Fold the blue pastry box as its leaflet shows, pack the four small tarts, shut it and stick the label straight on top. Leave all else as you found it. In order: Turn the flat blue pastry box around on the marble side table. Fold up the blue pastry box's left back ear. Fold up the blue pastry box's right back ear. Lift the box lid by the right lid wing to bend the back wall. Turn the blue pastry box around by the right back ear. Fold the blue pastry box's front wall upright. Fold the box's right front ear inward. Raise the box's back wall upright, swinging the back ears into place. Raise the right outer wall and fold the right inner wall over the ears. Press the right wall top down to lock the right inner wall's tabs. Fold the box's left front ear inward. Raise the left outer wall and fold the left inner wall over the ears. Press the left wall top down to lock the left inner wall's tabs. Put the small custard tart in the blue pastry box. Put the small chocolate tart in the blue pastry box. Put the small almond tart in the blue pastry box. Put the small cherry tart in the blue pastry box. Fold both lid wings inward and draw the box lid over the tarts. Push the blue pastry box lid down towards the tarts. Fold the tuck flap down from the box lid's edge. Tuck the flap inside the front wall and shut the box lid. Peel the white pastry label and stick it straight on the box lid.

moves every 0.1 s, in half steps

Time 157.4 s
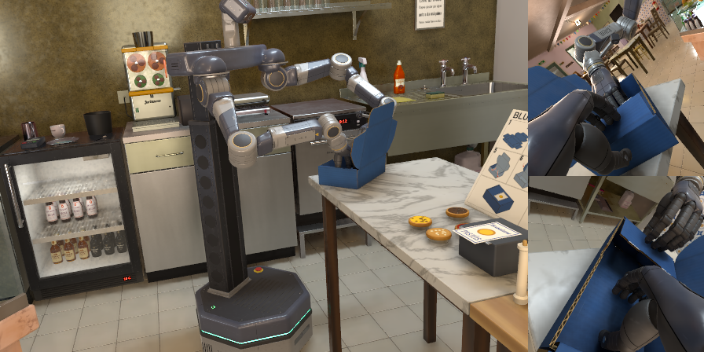C516 R565622659501600500563499577058t515511624i521583626m504584625r487583621l473585609e477580614 L588609690476591467556541572045t515482624i521422625m504421626r488424622l472423609e582532776

Rt500504501 L497516495518500487500t500499500i500503500m499507499e501480486
Rm500502502 Le501498495
Lm500505500
Ri500499499m500502501
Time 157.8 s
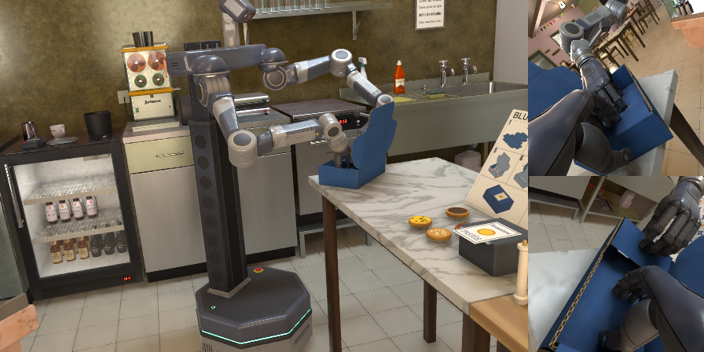C516 R565622659501600500563499577057t515511625i521583626m504584626r487583621l473585609e477579614 L587611690481595474558532575041t515481624i521425625m504424625r487425622l472423609e583529774

Rm500502501 L502504499502500499500t500496500i500504500m500502500r500505500l500504500
Rt500504500 L498512497513500490500t500495500i500505500m500501500l500505500
Ri500501500 L495520491524498482500i500508500m500500499r500505500l500505500e501476474
Rm500502501 L493524492529498479500t500496500i500499500m500499500r500505500l500505500e500472468
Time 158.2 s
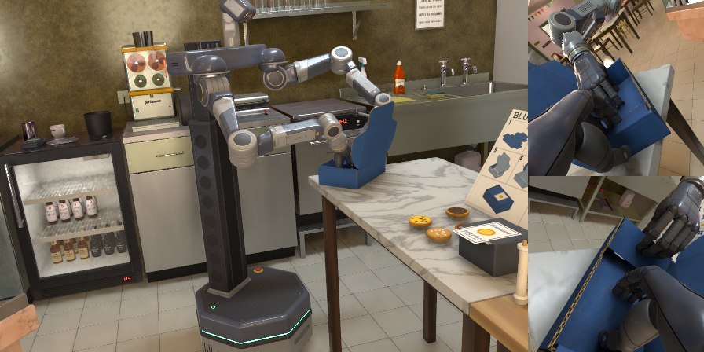C516 R565622659501600500563500577057t515511625i521582625m504583625r487583621l473585609e477579614 L587613689488598483559521578034t515477624i521430625m504425625r487430622l472428609e583526772

L497524495528500480500t500496500m500499500r500505500l500505500e499470462
L499516498t500496500r500506500l500505500e499484478
L501510502t500496500r500499500l500505500e501504497
Rt500503499 L502506503498500501500t500495500r500498500l500505500e502510503
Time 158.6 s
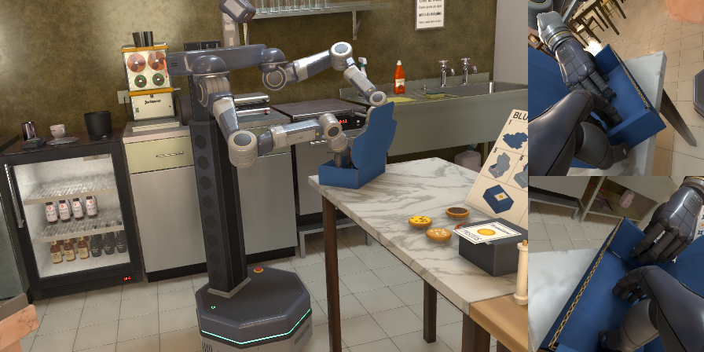C516 R565622659501600500563500577057t515511625i521583625m504584625r487583621l473585609e477579614 L587616689497600495561506579032t515473625i521426625m504425625r487435621l472434609e583522767

L502506503t500499500i500501500r500496500l500497500
Rm500501501 L501506502498500504500t501486495i500508498m500504499r500499500l500493500
Rt500504500 L501506502498500504500t503472489i499516496m500508498r500502500
L501506502498500504500t504464482i499520494m500511497r500504499
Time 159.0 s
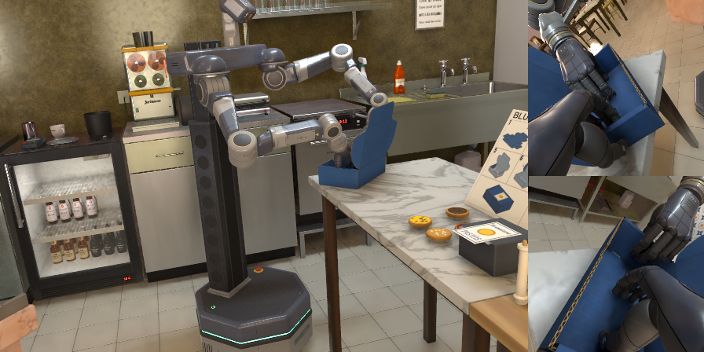C516 R565622659501600500563499577058t515510624i521583625m504583625r487583621l473585609e477579614 L588617689496600493561508579021t516466623i521431624m504429624r487432621l472430609e583524768

L499502498496500505500t504469485r500505499
L496500498491500508500t504470486i500518495m500507499r501506499l500502500
L496500498488500511500t504471486
Rt500505501i500501501 L496498498486500512500m501506498r501507498
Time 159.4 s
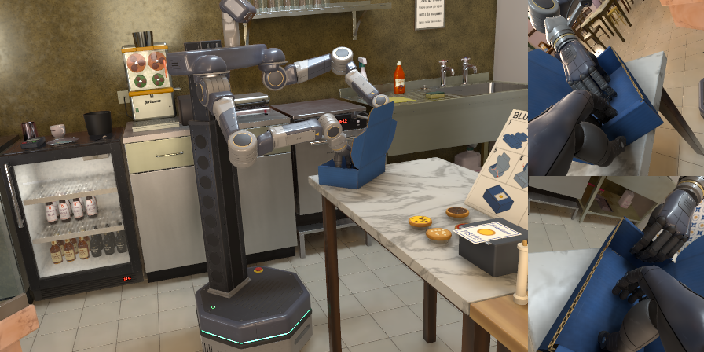C516 R565622659501600500563499577058t515510624i521582625m504583625r487583621l473585609e477579614 L588617690492599487560515578015t516463622i521433625m504432624r488433621l472430609e583527771

Rt500506501 L496500498485500513500r500507498
L495498496483500514500
L495496496483500514500m500505498
Ri500502500 L494496494483500514500i499514495
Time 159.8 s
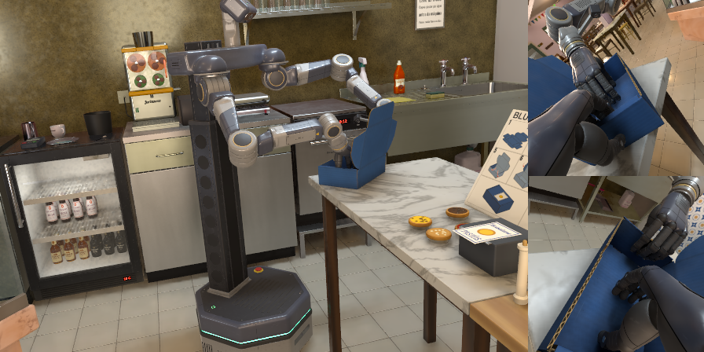C516 R565622659501600500563499577057t515510625i521582626m504583625r487583621l473585609e477579614 L588617691484596477558528576008t516459621i521437624m505436623r488436621l472431609e583535775

L493494492482500513500t504472486i499515494m500506498r501506498l500504500
Rm500503501 L491492492484500512500i499513495m500505499
L491492492488500511500
Rt500507500i500503500 L492492491490500510500r500505499l501503500
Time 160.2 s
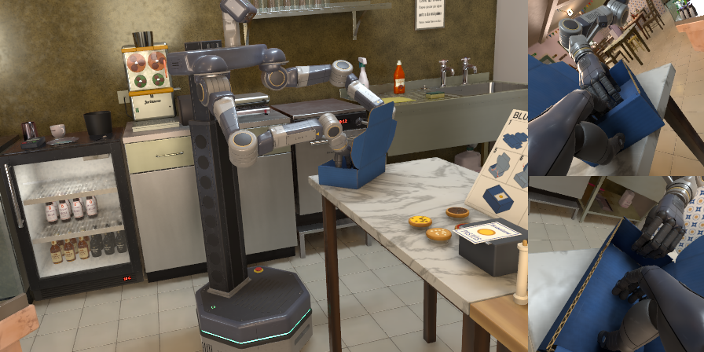C516 R565622659501600500563500577057t515510625i521582626m504583625r487583621l473585609e477579614 L589618691477592468556539573004t515458621i520440624m504438623r488438620l472432609e582541778

L492492491487500510500t504473486
Rm499503501 L492490491485500511500r500505498
Rt500507499 L492490491485500511500r500506498
L492490491485500511500l501504499
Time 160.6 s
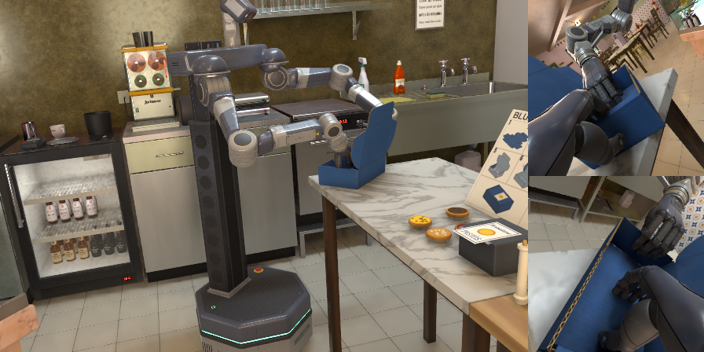C516 R565622659501600500563500577057t515510625i521582626m504583625r487583621l473585609e477579614 L588617691472589463555546570005t515459621i520440624m504438623r488438621l472431610e582545778

L493490492487498510500
Ri501503500 L492490491489498509500r501506498l501504499
Rt500504500 Lt504472486l501503500
Rt500503500
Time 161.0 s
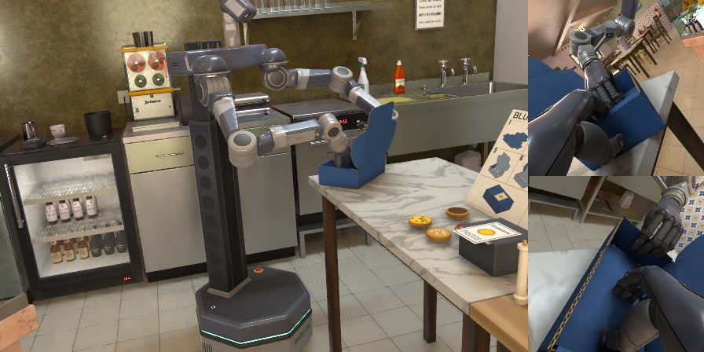C516 R565622659501600500563499577054t515514624i521583625m504582625r487583621l473585609e477579614 L588617691470587461554549568005t516459622i520440624m504439623r488439621l472431609e582547778

Rt500502501 L495490491493496504500
Rt500501501 L493490492502498499500
Ri500503500 L492490491509498492500
Rt500500501 L494492490512498489500t503473487l500503499
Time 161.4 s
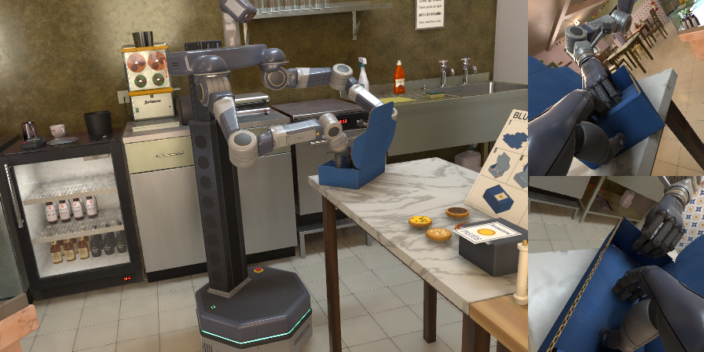C516 R565622659501600500563500577054t515513624i522584625m504582625r487583621l473585609e477579614 L588617691474590466556543571005t516459621i520440624m504438623r488439621l473432609e582543778

Rt500499500 L492492491514498488500m500504498l500503499
Ri499501500m500505501 L492494491516498488500t503474487
Ri499500500 L494496490518498487500
Rt500498500i499499500 L492496491517498486500
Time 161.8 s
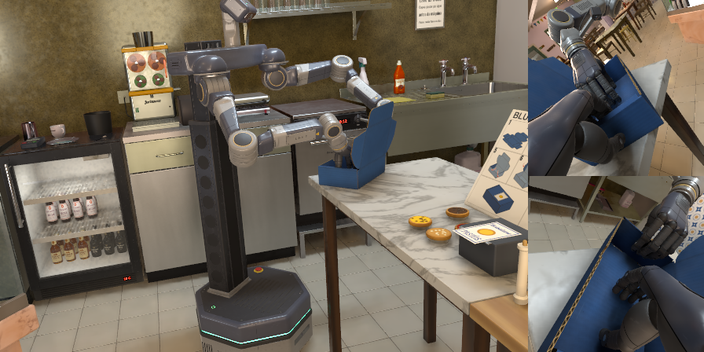C516 R565622659501600500563500577055t515513624i521585625m504582625r487583621l473585609e477579614 L588617691485597479559526576004t516458622i520440624m504439622r488439621l473434608e583534775

L492498491519498485500t503473487i500514495m500506498r500506498
Rm500506501 L494498490522500485500
Rt501497501i500498500 L494500490522500485500t503472486
L492502491522498485500e497468467
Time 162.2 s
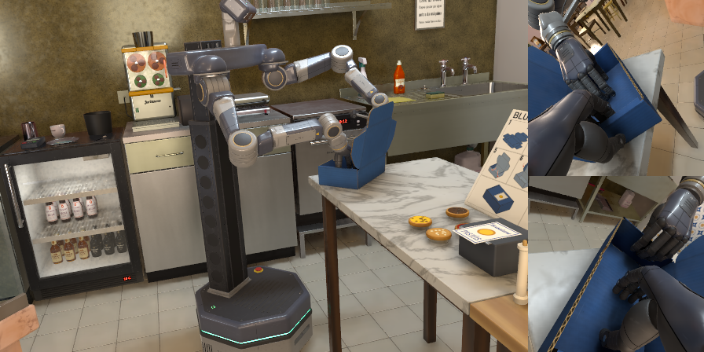C516 R565622660501600500563500577056t515513624i521585625m504582625r487583621l473585609e477579614 L588617690495600493561509579004t516459623i521441624m504440622r487440620l473435608e583523768

Rt501496501i500497500m501506501 L492502491519498485500t503471485i500512496e499480473
L495504491511500491500
hold
Rt501495500 Li499511496
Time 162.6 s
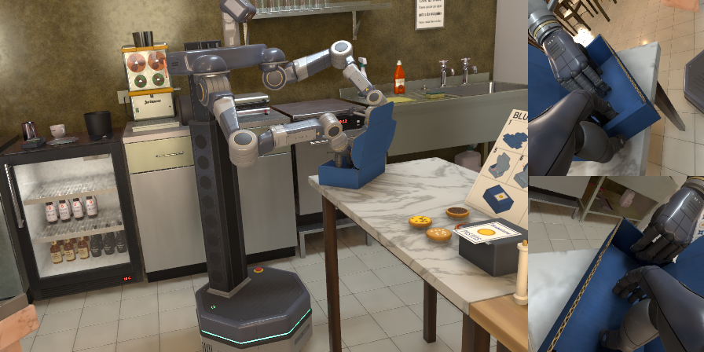C516 R565622660501600500563500577056t515512625i521583625m504584625r487583621l473585609e478579614 L588617690504600504561494579004t516460623i522441624m504441622r487441620l473435608e582520765

Ri500498500m500504501
hold
Rt501495500m500504501
hold
Rt501494500m499503501
Ri500498500 L497502495499500503500
L495502496491500508500
Rt502494500 L496502498481498515500
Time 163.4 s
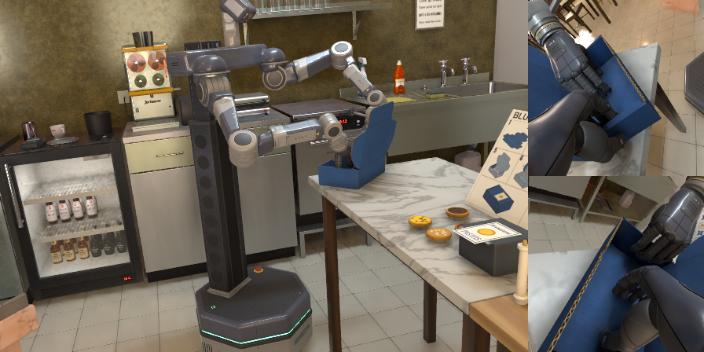C516 R565622660501600500563499577057t515512624i521583625m504583625r487583621l473585609e478579614 L588617690502600501561498579004t516460623i521441624m504441622r487441620l473435608e583522767

L498500497479498519500m500504498
L498500497476500518500r501505498
L495500496476500518500
L495498496476500518500t502471485m500506497
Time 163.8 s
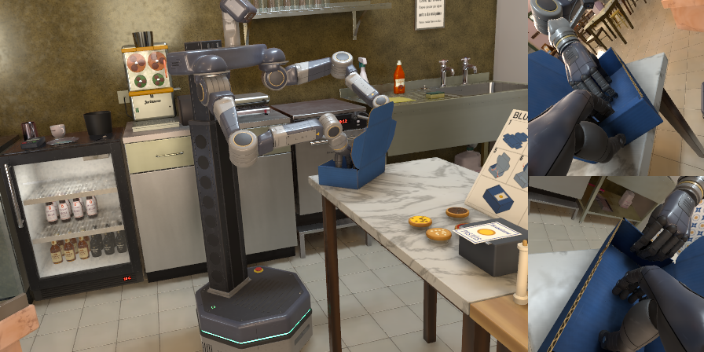C516 R565622660501600500563499577057t515511624i521582625m504583625r487583621l473585609e477579614 L588617690490598485559519578004t516459623i521441624m504440622r488440621l473435608e583532775

L494498494474500519500
Rt501497501 L495498496476498518500i499513495
Ri500501500 L496496498479498516500t502472486
Rt501500501i500502500 L498494497483500514500
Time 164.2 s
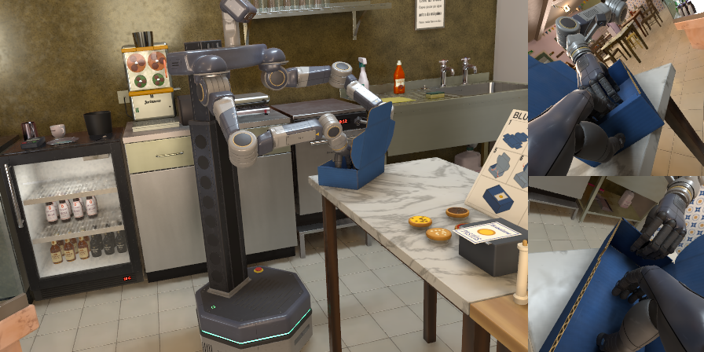C516 R565622659501600500563499577060t516507624i521580625m504584625r487583621l473585609e477579614 L587617690478593470556537574004t515459622i521440625m504439623r488439621l472433609e582543779

Rm500502501 L498492497485500511500m501508496
Rt500508500i500499500m500499500 L498490497485498511500
Rt500515499i500494500m500497500 L498490497484498512500
Rt501524497i500490499m500494499 L499488498484498512500
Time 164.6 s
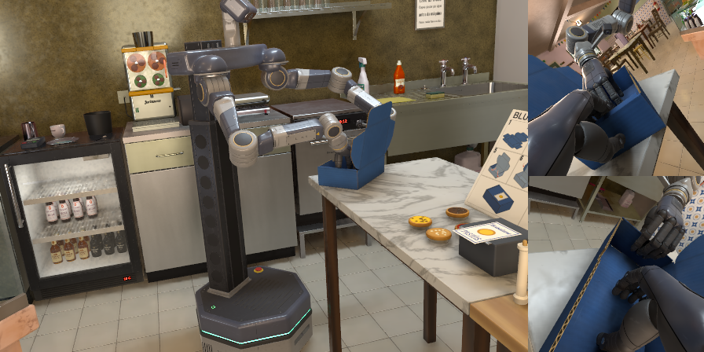C516 R565622659501600500563500577060t516507625i521581625m504584625r487583621l473585609e477579614 L587617690472588463554547570005t515459623i521439625m504439623r488439621l472432609e581548780

L499488498482498513500
Rt501517498i500494500 L499488498482498513500
Rt500508500i500499501m500501501 L499488498484498509500
Rt500498501i500502501m500502501
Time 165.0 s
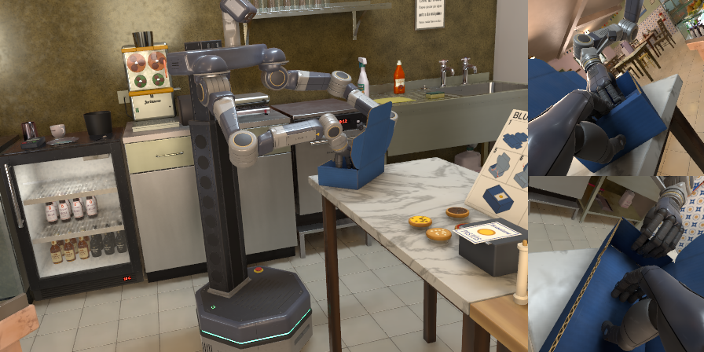C516 R565622659501600500563499577039t516523623i521576625m504578624r487583621l473585609e477579614 L587617690468585458552553567006t515461623i521439624m504440623r488439621l472431609e580552780

Rt499495501i500503501m500503501
Rt499493501i500504500 L499488498491498505500
Rt499492501i500505500 L499490498501498497500
Rt499491501m500503500 L499492498510496490500
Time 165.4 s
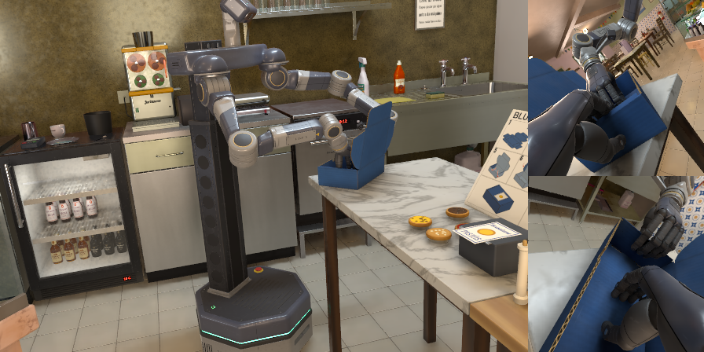C516 R565622659501600501564499577040t516523623i521576625m504579625r487583621l473585609e477579614 L587617690470587461553550569006t515461623i521439624m504440623r488439621l472432609e581550780

Ri500506501 L498494497514496488500
Rt499491501 L498496497517498486500t503471486i499512496r500507497l501503500
Rt499490501 L498498497519498485500
L496500498520498482500t503470486i499514495m500509495r501508497
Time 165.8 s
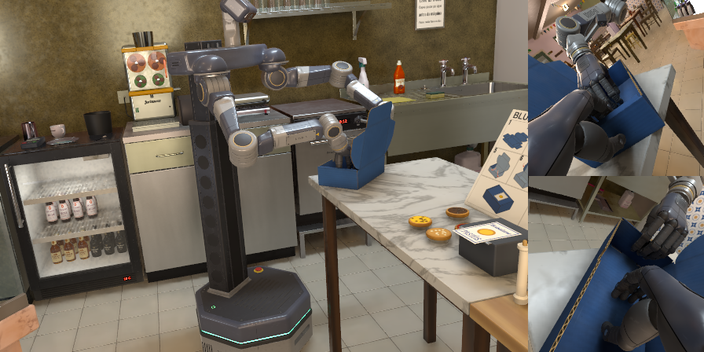C516 R565622659501600500564499577041t516522623i521575625m504581625r487583621l473585609e477579614 L587617690479594472557535575004t515459623i521440624m504439623r487439621l473434609e582540778

L496500498520498482500l500501500
L496502498521500484500t503470485m501510495
L497502495522500483500m501510495
L497504495522498483500
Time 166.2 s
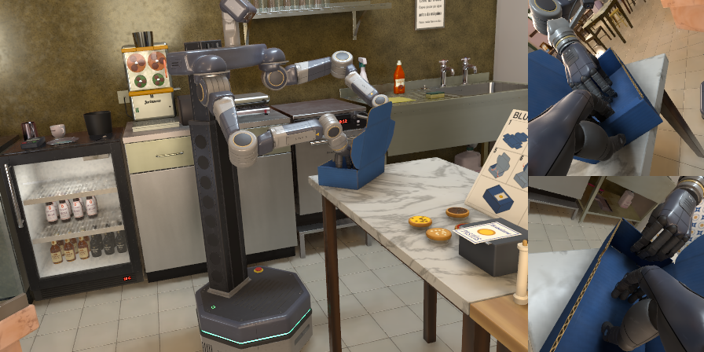C516 R565622660501600500564499577042t515522623i521576625m504582625r487583621l473585609e477579614 L587617689493599490560512579003t515459624i521441624m505440622r488440621l473435609e583529773

L495506496521498484500t503469484r500507497
Rt500490501 L496506498521500484500
L499506498513500490500
hold
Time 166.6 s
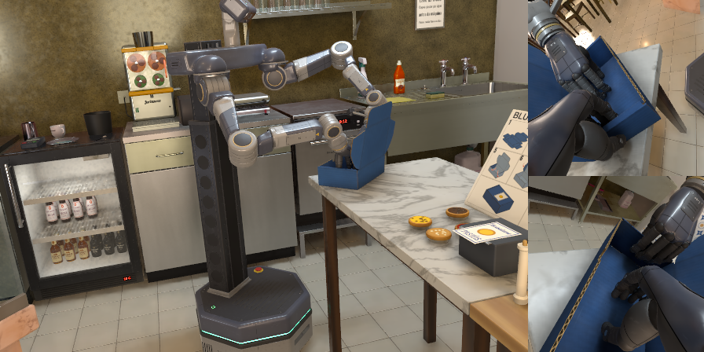C516 R565622659501600501564499577043t515521623i521576625m504582625r487583621l473585609e477579614 L587617689504600503560495580003t515460624i521442624m505441622r487442620l473435609e582521765

hold
hold
L500506500
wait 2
R494506497
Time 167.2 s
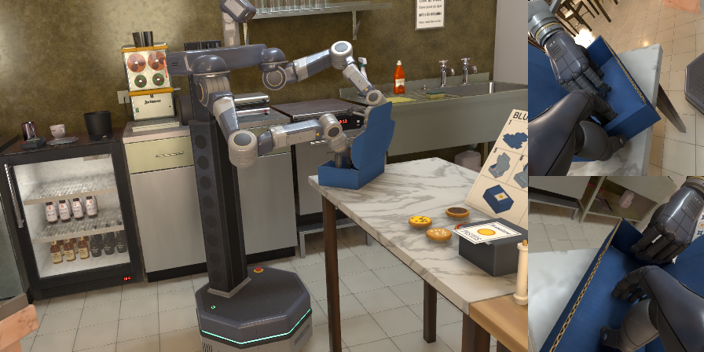C516 R565622659501600500563499577048t515516624i521576625m504582625r487583621l473585609e477579614 L587617689504600503560495580003t515460624i521442624m505441622r487442620l473435609e582521765

R494494494
R495484496500498500500
R497472495t500498501i500503500 L498506501t503468483i500511497r501505498l499501500
R497462495500498500500i500501500 L494506494502496499500
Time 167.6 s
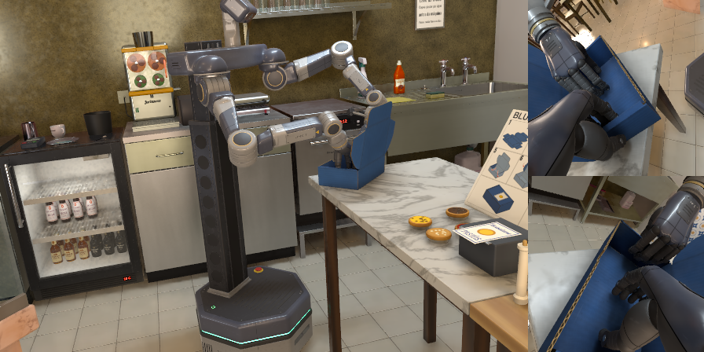C516 R564619658500600500563500578056t515512624i521582626m504582625r487583621l473585609e477578613 L587617689503600503560495580003t515460624i521442624m505441622r487442620l473435609e582520765

R498456497t500499500i500501500 L489506488
R497450499 L482506480500494500500
R498446501 L479506475500492500500
R498444501e514470488 L477504472500492500500
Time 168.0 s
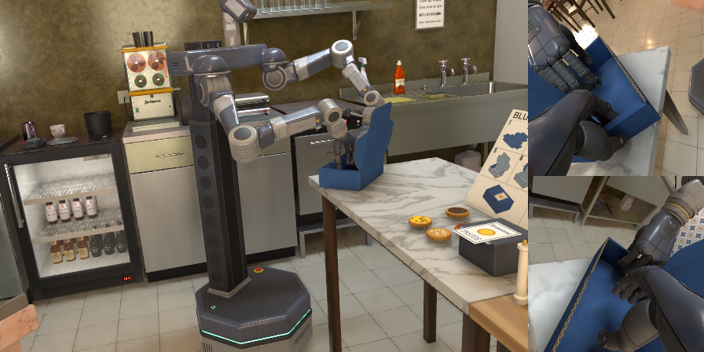C516 R564608658500600500562500578057t515511624i521583626m504582625r487583621l473585609e479574611 L584617685503600504556495582003t515460624i521442624m505441622r488442620l472436609e582519762

R497448499e514470488 L479504475499494498500
R497468499 L485504486499496498500
R498490501
hold
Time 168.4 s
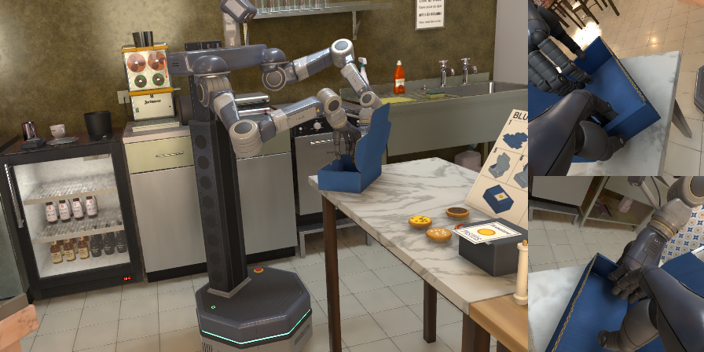C516 R564601658500600500562500578057t515511624i521583626m504582625r487583621l473585609e480570609 L582617681503600504554495584003t515460624i521441624m505441622r488442620l472436609e582518759

R498500501
R497498502500502500500 Lt502471485i499510496m500507496r500504498l500501500
R492484509501514495500 Lt501478490i499506498m500505497r500503499
R486472515504526486500t500501500 L498504501500498500500t500483493i500503499m500504498r500502499
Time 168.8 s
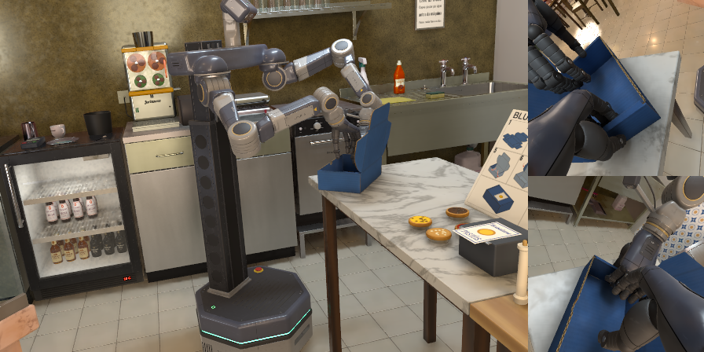C516 R563599659503600501568497573057t515511624i521583626m504582625r487583621l473585609e479570609 L581617681503600504554495584004t515460624i521441624m505441622r487442620l472437609e582518760

R479480524505538481500i500499500 L498504501498498501500t500486494i500501500m500502499
R475496528507546480500i500500499r500499500l500499500 Lt500488496i500500501m500501500r500502499
R475500533508548477500t500505500i500498500m500499501 L498504501t500489496m500501500r500501500
R475500533509548476500t500501500i500499500m500500501l500499500 L500504500498500501500t500491497i500501500m500500501
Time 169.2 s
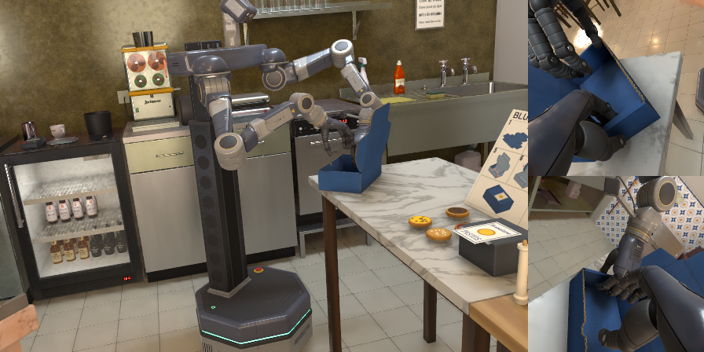C516 R559597665520598502587481546053t515513624i521582625m504582625r487582621l473584609e467579611 L581617681503600503553496585005t515460624i521439625m505440622r487441620l472437609e582519760

R475500533509548476500m500499500 L500504500498498501500t500492497
R475502533508548477500r500499500l500499500 L498504501498498501500
R477502532506548478500e468576581 L498504501
R478500531506550478500t500501500i500499500r500499500e468574594 Lt500493498
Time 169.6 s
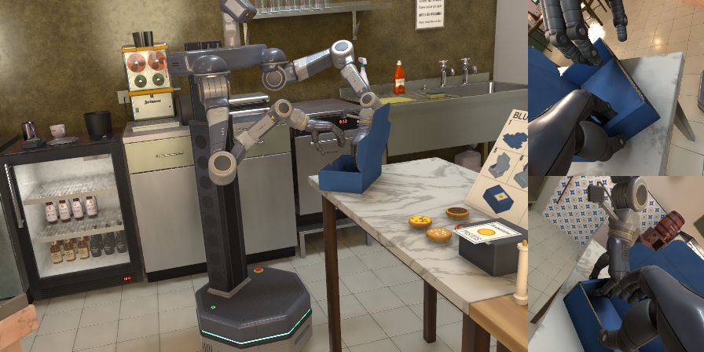C516 R554597672537593498592463510054t515513624i521581625m504581625r487582621l473583609e458596625 L581617680502600502552497585006t515460624i521439625m504439623r487440621l472437609e582520761

R477500532507550475500t500501500m500499500e466568607 L498504501498498501500
R482502533505546476500e470554605 Li500501500
R509510541504532484500e493540601 L499504498m499500500
R537524548502518492500e511530600 L499504498499500503500
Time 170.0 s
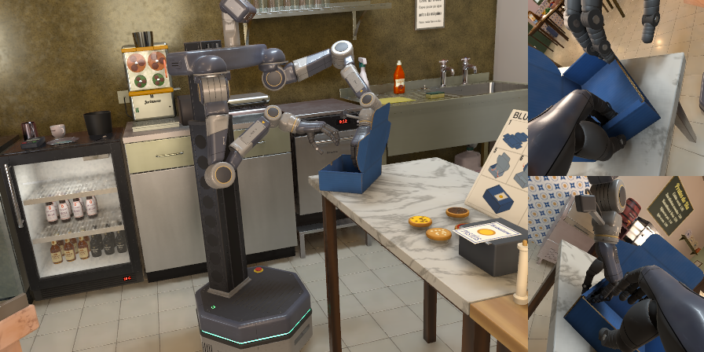C516 R554599681548587490585451482052t515513624i521581625m504580625r487581621l473583609e453609649 L581617680502600501552498586006t515460624i521439625m504439623r487440621l472437609e582520761

R544532544e526516559 Li500502499m500501500
R540530537e547498498 L500504500498498501500
R538524531e564488466
R531516526499500498500
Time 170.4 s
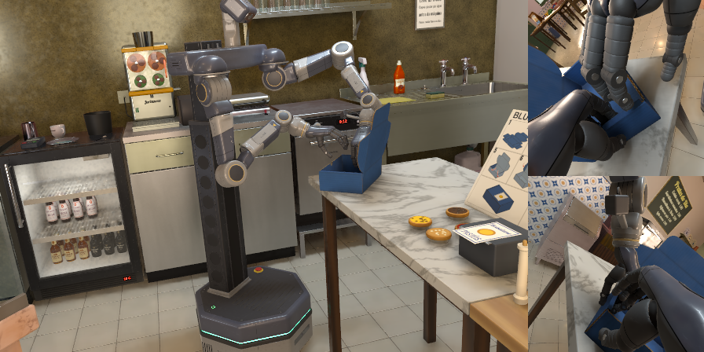C516 R564605689548587489585450481052t515513624i521581625m504580625r487581621l473583609e462609653 L581617680501600500551500586006t515460624i521439625m504439623r487440621l472437609e583521761

R514506513
R502500503
hold
hold
R495512491500496500500
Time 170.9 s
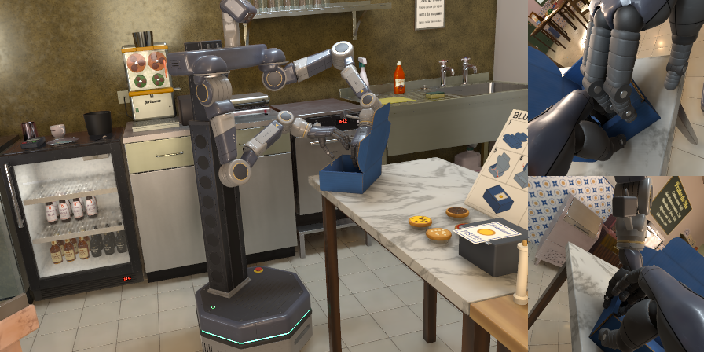C516 R565606690549587489584450481052t515513624i521581625m504580625r487581621l473583609e466609652 L581617680501600500551500586006t515460624i521439625m504439623r487440621l472437609e583521761

R494524485500492500500
R494520490
R495514496
R497512499
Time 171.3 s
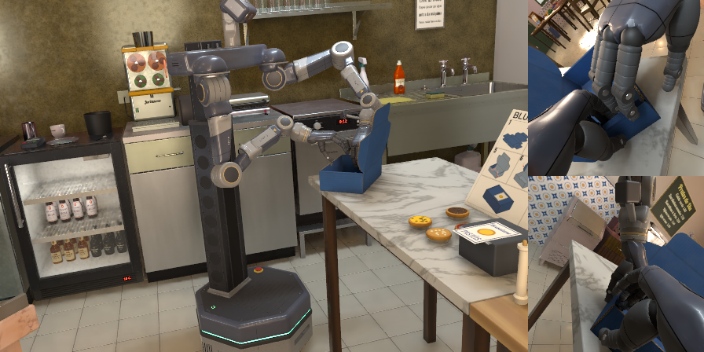C516 R564610688549586491585450484052t515513624i521581625m504581625r487581621l473583609e458610655 L581617680501600500551500586006t515460624i521439625m504439623r487440621l472437609e583521761

R498514501
R500518500
R500522500
R499526498
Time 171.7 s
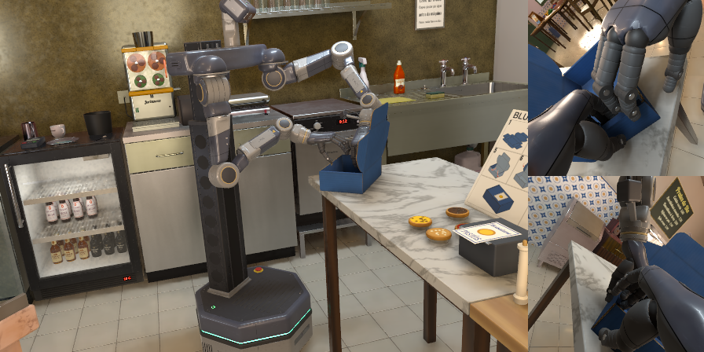C516 R564610688551585490584448484053t515513624i521581625m503583624r487581621l473583609e456611656 L581617680501600500551500586006t515460624i521439625m504439623r487440621l472437609e583521761

R501528497m501496502
R502526499
R502526499m501494503
hold
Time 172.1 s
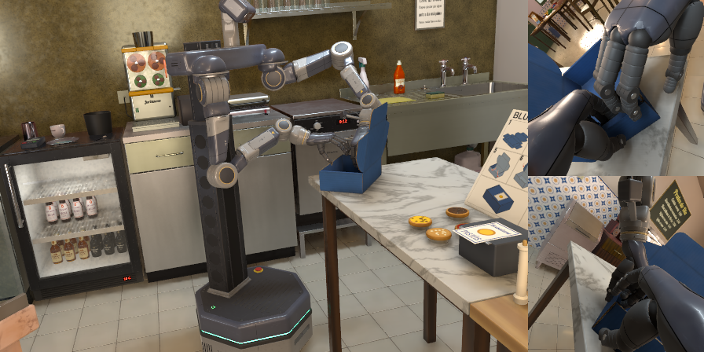C516 R564611688552585489583447484054t515513624i521581625m504584624r487581621l473583609e454611657 L581617680501600500551500586006t515460624i521439625m504439623r487440621l472437609e583521761

Rm501493503
Rm501492503 Lt500490496i499504499m500502499
Lt502482493i499508498m500504499r501503499
R502528499m501492503 Lt502480491i499510497m500505498
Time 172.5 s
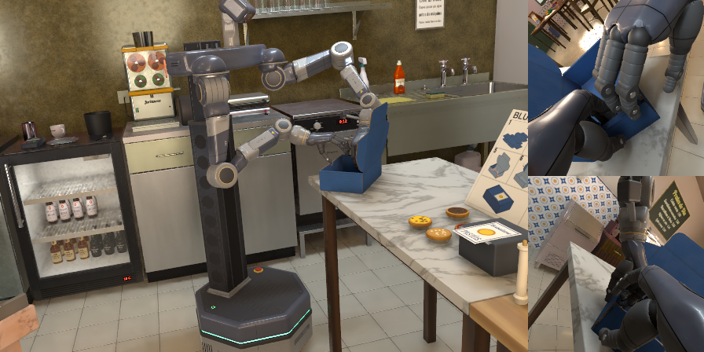C516 R564610688553584489583446484053t515513624i521581625m504583625r487581621l473583609e454611657 L581617680501600500551499586005t515459624i521439625m504439623r487440621l472437609e583521761

Rm501492502 Lt501485494i500507498m500504498
R502530499m501491502 Lt501491497i500504499m500502499r500502499
R503532498 Lt500497499i500501500m500501500r500501500
Rm501490502 Lt500501500i500499500m500499500r500499500l500499500
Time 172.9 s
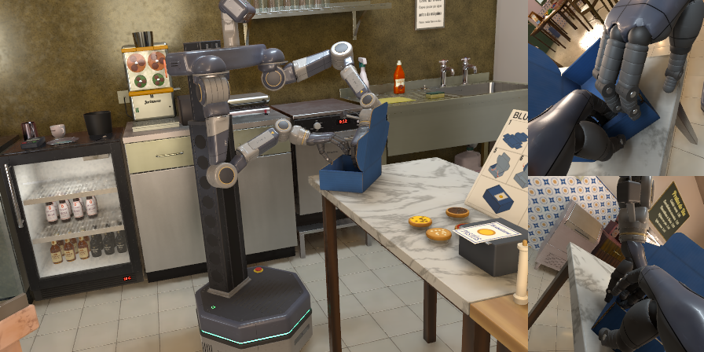C516 R564610689553584489583446485053t515513624i521581625m504583625r487581621l473583609e454611656 L581617680501600500551500586006t515460624i521439625m504439623r488440621l472437609e583521761

Lt500502500i500498500m500497500r500497500l500497500
R502534496m500489501 Lt500502500i500496500m500496500r500496500l500496500
Li500497500m500498500r500498500l500499500
Lt501501500i499500500m500502500
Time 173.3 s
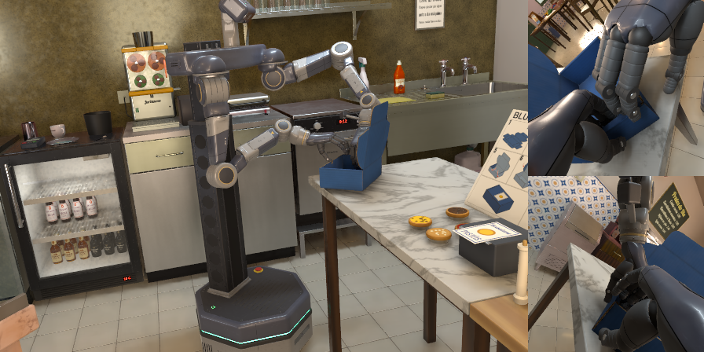C516 R564610689554584490582445485053t515513624i521581625m504583626r487581621l473583609e454611656 L581617680501600500551500586012t514463624i521436625m504436623r488437621l472434609e583521761

Rm500488500 L502500499i500501500m500504500
Lt500505500i500499500m500500501r500498500l500498500
Rm500487500 Lt500507500m500497501r500497500
Lt500507500i500498500m500496501
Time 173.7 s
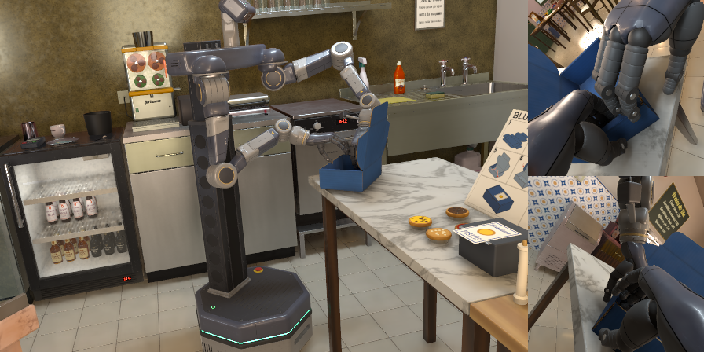C516 R564611689554584490582445485053t515513624i521581625m504583625r487581621l473583609e454611656 L581617680501600500551500586016t515467624i521435625m504437624r488435621l473433609e583521761

Ll500499500
Rm501486500 Lr500499501
Lt500501500
hold
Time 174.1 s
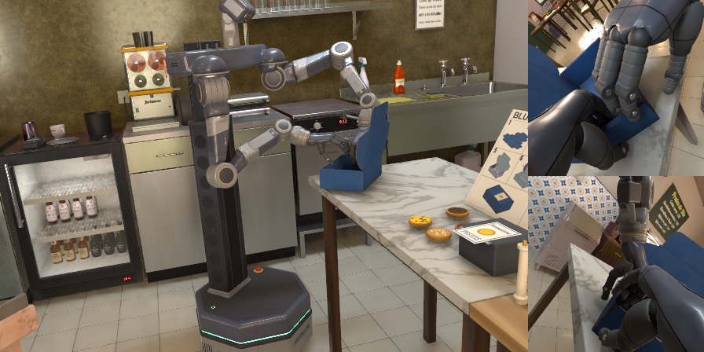C516 R564610689554584490582445485053t515513624i521581625m504583625r487581621l473583609e454611656 L581617680501600500551500586022t515471624i521434625m504435625r488433622l473432609e583521761

R501536497m500485500
hold
hold
Rm500484499 Lm500499500
hold
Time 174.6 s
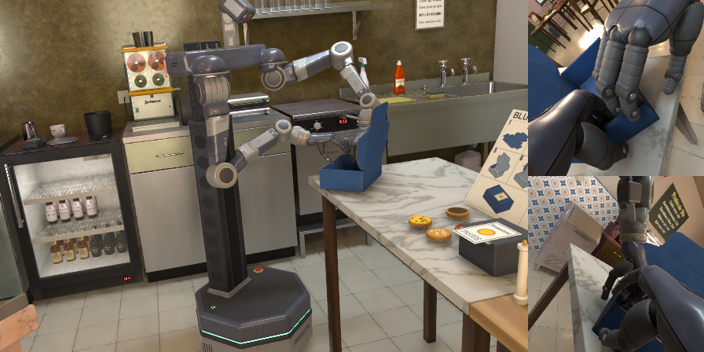C516 R564611689554584489582445485053t515513624i521581625m504583625r487581621l473583609e454611656 L581617680501600500551500586022t515472624i521434625m504435625r488433622l473432609e583521761

L502502499
Rm501483499
L503502501
hold
